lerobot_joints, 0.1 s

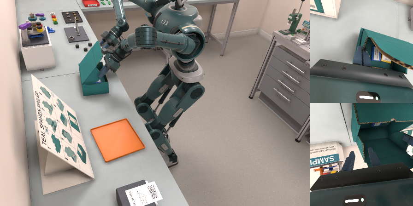R joints 110 47 -126 138 -160 59 100, 450 -113 152, 77 29 -57, -34 94 2, 40. L joints 116 26 -129 124 -130 64 115, 473 99 120, 65 0 -76, 3 -100 3, 2. Torso joints 356. Base. Camera 612 1273 915, -28 -71 -64, -95 31 8
{"right_j1.pos": 109.8, "right_j2.pos": 47.2, "right_j3.pos": -126.2, "right_j4.pos": 138.4, "right_j5.pos": -159.6, "right_j6.pos": 59.1, "right_j7.pos": 100.4, "right_grip.pos": 37, "left_j1.pos": 115.9, "left_j2.pos": 25.5, "left_j3.pos": -128.5, "left_j4.pos": 124.3, "left_j5.pos": -130.0, "left_j6.pos": 63.7, "left_j7.pos": 115.5, "left_grip.pos": 2, "t1.pos": 355.7, "forward.pos": 0.0, "left.pos": 0.0, "turn_left.pos": 0.0}

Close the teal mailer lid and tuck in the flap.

{"right_j1.pos": 105.0, "right_j2.pos": 51.3, "right_j3.pos": -122.8, "right_j4.pos": 138.8, "right_j5.pos": -163.7, "right_j6.pos": 56.6, "right_j7.pos": 95.2, "right_grip.pos": 37, "left_j1.pos": 115.7, "left_j2.pos": 25.5, "left_j3.pos": -128.7, "left_j4.pos": 123.6, "left_j5.pos": -129.0, "left_j6.pos": 63.2, "left_j7.pos": 114.8, "left_grip.pos": 0, "t1.pos": 355.5, "forward.pos": -0.2, "left.pos": 0.0, "turn_left.pos": 0.0}
